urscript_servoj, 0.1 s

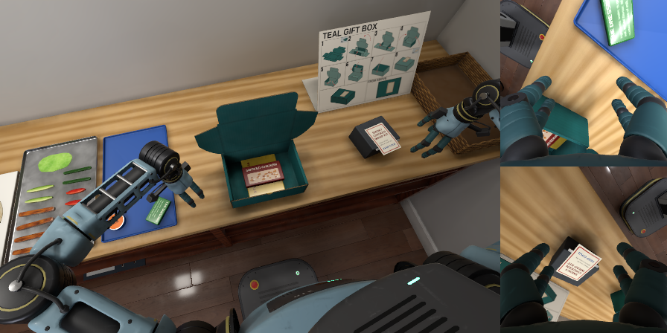R joints 118 88 -113 90 -83 90 43, 431 -506 1021, 9 11 -99, -76 66 1, 90, tips 18 -53 131, 19 52 131, -19 53 131, -19 -53 131. L joints 113 56 -122 106 -81 75 81, 465 257 970, 0 -1 -100, 81 58 0, 86, tips 19 52 131, 19 -51 131, -19 -51 132, -19 51 132. Torso joints 720. Base. Camera 171 106 1681, 41 -8 -91, -24 -97 -2
servoj([2.0572, 1.5411, -1.9727, 1.5698, -1.4487, 1.5638, 0.7457]) # right
rq_move(51) # right
set_thumb([0.018, -0.053, 0.131]) # right
set_index([0.019, 0.052, 0.131]) # right
set_middle([-0.019, 0.053, 0.131]) # right
set_ring([-0.019, -0.053, 0.131]) # right
servoj([1.9799, 0.9828, -2.1223, 1.8567, -1.4074, 1.3028, 1.4091]) # left
rq_move(58) # left
set_thumb([0.019, 0.052, 0.131]) # left
set_index([0.019, -0.051, 0.131]) # left
set_middle([-0.019, -0.051, 0.132]) # left
set_ring([-0.019, 0.051, 0.132]) # left
set_torso([0.720])
set_base([0.000, 0.000, 0.0000])

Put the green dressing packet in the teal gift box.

servoj([2.0570, 1.5402, -1.9729, 1.5697, -1.4496, 1.5636, 0.7465]) # right
rq_move(50) # right
set_thumb([0.018, -0.054, 0.131]) # right
set_index([0.019, 0.053, 0.131]) # right
set_middle([-0.019, 0.052, 0.131]) # right
servoj([1.9857, 1.1294, -2.1577, 1.8218, -1.4528, 1.3293, 1.4200]) # left
set_ring([-0.019, 0.052, 0.132]) # left
set_base([0.000, 0.000, -0.0003])
